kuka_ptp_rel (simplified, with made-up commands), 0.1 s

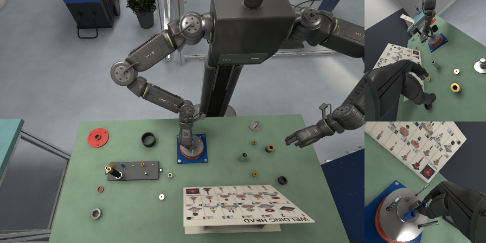R joints 53 66 -102 128 3 -64 97, 388 -233 82, 4 0 -100, 100 -8 4, 2, tips 13 30 105, 13 51 105, 6 38 53, -9 36 47, -18 35 43. L joints 73 71 -90 115 103 -47 -43, 425 217 201, 0 0 -100, -25 97 0, 43, tips 13 -12 104, 20 -68 105, 5 -67 105, -9 -34 56, -18 -32 50. Torso joints 765. Base. Camera 700 -251 936, -46 -1 -89, 3 100 -2

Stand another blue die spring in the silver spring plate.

R: GRIP(0.1)
R: SET_thumb({thumb_x -1.1, thumb_y -5.9, thumb_z 2.0})
R: SET_index({index_x -0.9, index_y 5.1, index_z 1.9})
L: GRIP(43.4)
